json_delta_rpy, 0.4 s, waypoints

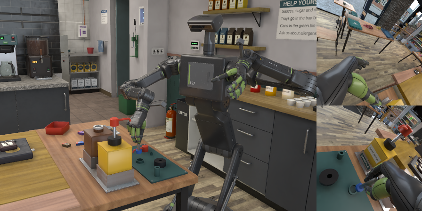R 532 -58 111, 1 0 -100, 97 25 1, 5, tips 15 37 123, 23 58 125, 6 57 124, -10 42 57, -22 42 51. L 458 312 413, 73 -51 -45, -47 -86 21, 96, tips 15 12 123, 21 -106 124, 4 -106 125, -13 -107 122, -28 -104 102. Base. Camera 1509 837 613, -76 -61 -24, -63 78 2

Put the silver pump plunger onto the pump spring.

{"right": {"position": {"x": 25.6, "y": -28.2, "z": 91.5}, "rotation": {"roll": 0.3, "pitch": 0.2, "yaw": -2.7}, "grip": 0.00, "thumb": {"thumb_x": 0.9, "thumb_y": 12.9, "thumb_z": -5.1}, "index": {"index_x": -1.5, "index_y": -7.7, "index_z": -2.9}, "middle": {"middle_x": -0.4, "middle_y": -5.5, "middle_z": -2.1}, "ring": {"ring_x": -0.2, "ring_y": 0.2, "ring_z": -0.1}, "little": {"little_x": 0.7, "little_y": -0.8, "little_z": 0.5}}, "left": {"position": {"x": 0.0, "y": -0.1, "z": 0.4}, "rotation": {"roll": 0.0, "pitch": -0.1, "yaw": 0.0}}, "base": {"forward": 0.0, "left": 0.2, "turn_left": 0.0}}
